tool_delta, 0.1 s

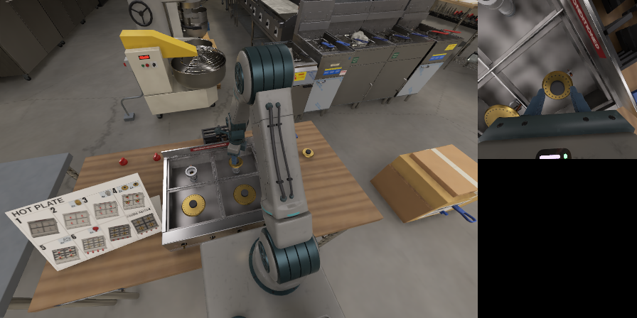R -14 676 543, -2 100 0, 29 1 96, 50. Base. Head -14 52. Camera 848, 0 78 62, 100 0 0

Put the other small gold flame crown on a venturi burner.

R501499466500500500500 B500500500 E499500
